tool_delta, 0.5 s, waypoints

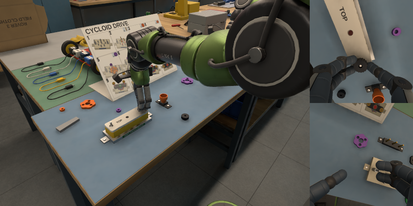R 234 318 768, -29 88 36, 36 -25 90, 49, tips 0 -34 131, 12 33 132, -12 33 132. L -48 384 556, 2 100 -4, -36 4 93, 19, tips 0 19 145, 12 -17 146, -12 -18 147. Base. Camera 449, 0 56 83, 100 0 0

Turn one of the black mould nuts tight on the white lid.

R500500500500500500501t500500500i500501500m500501500 L499498500501504600485t500489496i500510497m500511496 B500500500
